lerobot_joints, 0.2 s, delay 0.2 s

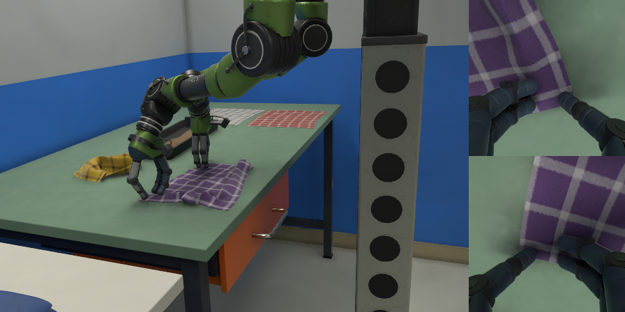R joints -26 -6 83 -38 -92 -67, 383 -145 818, 1 0 -100, -13 99 0, 22, tips 0 -20 146, 12 19 146, -12 19 147. L joints -29 -1 78 -41 -81 -81, 429 113 818, 0 0 -100, 46 89 1, 22, tips 0 20 146, 12 -19 146, -12 -19 146. Torso joints 788. Base. Camera -69 1060 1204, 27 -92 -28, -96 -27 -5
{"right_j1.pos": -26.5, "right_j2.pos": -5.6, "right_j3.pos": 83.0, "right_j4.pos": -37.6, "right_j5.pos": -91.9, "right_j6.pos": -67.1, "right_grip.pos": 18, "right_thumb_x.pos": 0.0, "right_thumb_y.pos": -20.3, "right_thumb_z.pos": 145.6, "right_index_x.pos": 11.5, "right_index_y.pos": 19.3, "right_index_z.pos": 146.4, "right_middle_x.pos": -11.5, "right_middle_y.pos": 18.8, "right_middle_z.pos": 146.8, "left_j1.pos": -28.5, "left_j2.pos": -0.6, "left_j3.pos": 77.6, "left_j4.pos": -40.9, "left_j5.pos": -80.8, "left_j6.pos": -80.6, "left_grip.pos": 17, "left_thumb_x.pos": 0.0, "left_thumb_y.pos": 20.3, "left_thumb_z.pos": 145.5, "left_index_x.pos": 11.5, "left_index_y.pos": -18.8, "left_index_z.pos": 146.4, "left_middle_x.pos": -11.5, "left_middle_y.pos": -18.7, "left_middle_z.pos": 146.5, "t1.pos": 787.6, "forward.pos": 0.0, "left.pos": 0.0, "turn_left.pos": 0.0}

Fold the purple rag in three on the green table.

{"right_j1.pos": -26.4, "right_j2.pos": -5.5, "right_j3.pos": 82.5, "right_j4.pos": -37.5, "right_j5.pos": -91.7, "right_j6.pos": -67.0, "right_grip.pos": 11, "right_thumb_x.pos": 0.0, "right_thumb_y.pos": -15.2, "right_thumb_z.pos": 145.4, "right_index_x.pos": 11.5, "right_index_y.pos": 15.3, "right_index_z.pos": 146.4, "right_middle_x.pos": -11.5, "right_middle_y.pos": 14.0, "right_middle_z.pos": 146.5, "left_j1.pos": -28.5, "left_j2.pos": -0.4, "left_j3.pos": 77.3, "left_j4.pos": -40.8, "left_j5.pos": -80.7, "left_j6.pos": -80.7, "left_grip.pos": 11, "left_thumb_x.pos": 0.0, "left_thumb_y.pos": 15.3, "left_thumb_z.pos": 145.5, "left_index_x.pos": 11.5, "left_index_y.pos": -14.8, "left_index_z.pos": 146.4, "left_middle_x.pos": -11.5, "left_middle_y.pos": -14.9, "left_middle_z.pos": 146.2, "t1.pos": 786.9, "forward.pos": 0.0, "left.pos": 0.1, "turn_left.pos": 0.0}
